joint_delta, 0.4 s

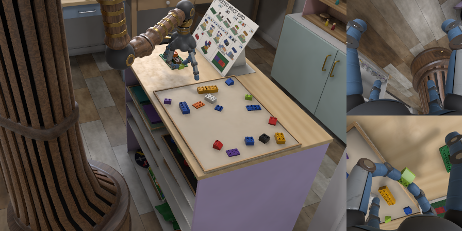R joints -28 2 37 100 -1 -102 15, 547 -300 868, 0 0 -100, 92 -40 -1, 26, tips 0 -22 162, 116 0 177, 1 23 161, -117 0 177. L joints -32 24 105 69 -26 -64 85, 429 493 640, 0 0 -100, 85 -53 0, 195, tips 0 110 179, 110 0 179, 0 -110 179, -110 0 179. Torso joints 571. Base. Camera -848 -930 1787, 71 33 -62, 46 -89 5

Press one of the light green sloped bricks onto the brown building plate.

R488629486375426524598485t500514490i500500500m497479485r500500500 L500500500500500500500500 B500500500
